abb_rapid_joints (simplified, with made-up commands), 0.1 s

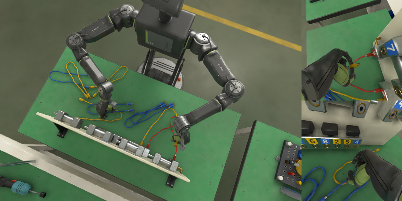R joints 89 39 -100 100 -125 64 -72, 566 -125 907, 5 38 -93, 87 -47 -14, 14, tips 17 27 106, 17 68 107, 6 43 74, -10 41 66, -21 39 59. L joints 105 50 -103 90 -97 87 -29, 567 302 998, 39 -38 -84, 18 -86 48, 1, tips 17 -35 105, 21 -58 108, 6 -46 61, -10 -43 55, -22 -42 50. Torso joints 400. Base. Camera 653 189 2110, -22 -9 -97, -39 92 0
T_ROB_R: MoveAbsJ [89.1,39.2,-99.8,100.0,-125.1,64.4,-72.2], v10, fine, tool0;
T_ROB_R: g_MoveTo 13.9;
T_ROB_R: Set_thumb [17.5,26.7,106.4];
T_ROB_R: Set_index [17.2,68.0,107.4];
T_ROB_R: Set_middle [5.9,43.0,73.8];
T_ROB_R: Set_ring [-9.8,40.5,66.2];
T_ROB_R: Set_little [-21.2,39.3,59.3];
T_ROB_L: MoveAbsJ [105.5,49.6,-103.5,89.6,-97.1,87.2,-29.4], v10, fine, tool0;
T_ROB_L: g_MoveTo 1.4;
T_ROB_L: Set_thumb [17.0,-35.3,105.5];
T_ROB_L: Set_index [20.7,-57.5,108.0];
T_ROB_L: Set_middle [6.5,-45.9,61.5];
T_ROB_L: Set_ring [-10.3,-43.3,55.1];
T_ROB_L: Set_little [-22.2,-42.5,50.1];
Set_torso [400.4];
Set_base [0.0,0.0,0.0];

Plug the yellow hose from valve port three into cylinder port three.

T_ROB_R: MoveAbsJ [87.7,32.6,-100.0,97.3,-128.9,62.8,-70.9], v300, fine, tool0;
T_ROB_R: g_MoveTo 13.8;
T_ROB_R: Set_thumb [17.4,26.9,106.4];
T_ROB_R: Set_index [17.0,68.6,107.3];
T_ROB_R: Set_middle [5.8,43.2,74.0];
T_ROB_R: Set_ring [-9.8,40.6,66.3];
T_ROB_R: Set_little [-21.0,39.3,59.3];
T_ROB_L: MoveAbsJ [106.7,46.9,-101.5,89.0,-93.5,85.8,-32.8], v300, fine, tool0;
T_ROB_L: g_MoveTo 0.5;
T_ROB_L: Set_thumb [18.9,-44.6,100.4];
T_ROB_L: Set_index [20.8,-46.6,101.8];
T_ROB_L: Set_middle [6.5,-46.1,61.2];
T_ROB_L: Set_ring [-10.4,-43.7,54.7];
T_ROB_L: Set_little [-21.6,-42.2,49.8];
Set_torso [401.7];
